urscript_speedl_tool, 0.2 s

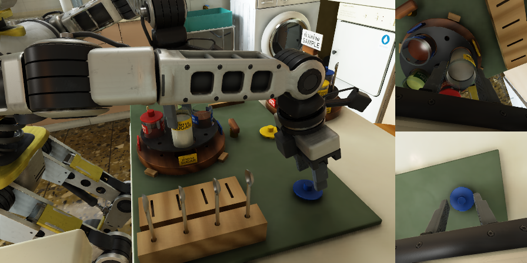R 181 337 362, 27 96 7, 23 0 -97, 45. L -60 265 488, 0 100 0, -45 0 -89, 51. Base. Camera 400, -4 53 84, 100 8 0

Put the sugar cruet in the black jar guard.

speedl(in_tool([0.000, 0.000, 0.000, 0.00, 0.00, 0.00]), a=5) # right
rq_move(150) # right
speedl(in_tool([0.000, 0.001, 0.086, 0.00, 0.00, 0.00]), a=5) # left
rq_move(159) # left
set_base([0.000, 0.000, 0.00])
